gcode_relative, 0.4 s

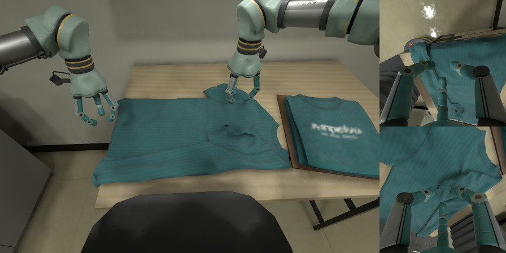R 553 -184 142, -8 0 -100, -98 -18 8, 35, tips 0 -26 147, 22 13 147, -22 13 147. L 492 244 131, -17 0 -99, 93 34 -16, 36, tips 0 26 147, 22 -13 147, -22 -13 146. Base. Head -3 50. Camera 101 -3 538, 64 -3 -77, -5 -100 0

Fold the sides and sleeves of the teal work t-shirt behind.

T1 G91 G1 X4.0 Y0.0 Z-2.3 A0.0 B0.2 C0.0 S35.1
T2 G91 G1 X3.9 Y0.0 Z-2.1 A0.0 B0.2 C0.0 S35.4
M100 (base) 19.8 0.0 0.0
